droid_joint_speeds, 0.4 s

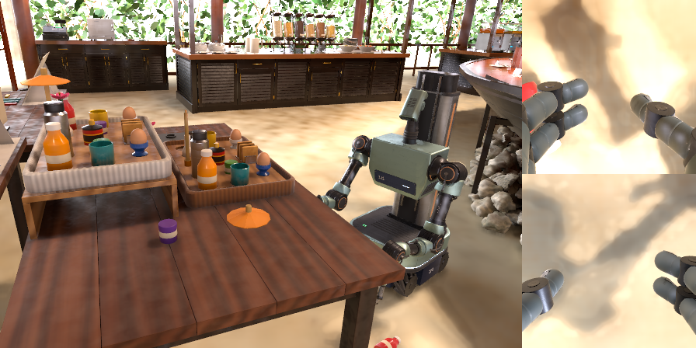R joints 30 1 82 0 -110 46, 564 -247 236, 2 -1 -100, 69 -73 2, 72, tips 0 -45 145, 12 44 147, -12 44 147. L joints 11 1 96 11 -92 57, 530 201 180, 25 -18 -95, -57 -82 0, 33, tips 0 26 146, 12 -24 146, -12 -25 146. Torso joints 100. Base. Camera 1755 925 1259, -60 -71 -37, -77 63 3

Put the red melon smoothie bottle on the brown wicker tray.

[0.00, 0.00, 0.00, 0.00, 0.00, 0.00, 0.43, 0.000, 0.000, 0.000, 0.000, 0.000, 0.000, 0.000, 0.000, 0.000, -0.08, 0.07, -0.05, 0.07, 0.27, 0.09, 0.52, 0.000, 0.044, 0.002, 0.000, -0.044, 0.000, 0.000, -0.042, 0.001, 0.000, 0.000, 0.000, 0.000]
